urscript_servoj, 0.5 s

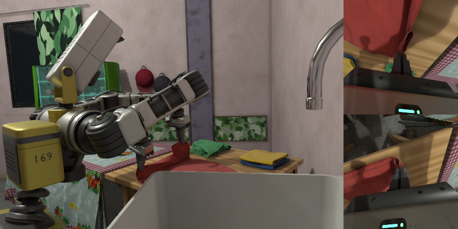R joints 113 11 -113 117 -92 51 -76, 346 53 59, 18 26 -95, -6 96 26, 3. L joints 100 9 -99 53 94 -83 48, 606 72 116, 19 2 -98, -7 100 1, 3. Torso joints 235. Base. Camera -309 -838 400, 68 72 -12, 72 -69 -5
servoj([1.9768, 0.1990, -1.9762, 2.0407, -1.6058, 0.8954, -1.3247]) # right
rq_move(247) # right
servoj([1.7471, 0.1604, -1.7346, 0.9281, 1.6456, -1.4437, 0.8357]) # left
rq_move(248) # left
set_torso([0.235])
set_base([0.000, 0.000, 0.0000])

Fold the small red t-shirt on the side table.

servoj([1.9490, 0.3349, -2.0471, 2.1560, -1.8019, 0.7671, -1.2368]) # right
rq_move(254) # right
servoj([1.6973, -0.0482, -1.7737, 0.7632, 1.6165, -1.3678, 0.8827]) # left
rq_move(255) # left
set_base([0.000, 0.000, -0.0003])
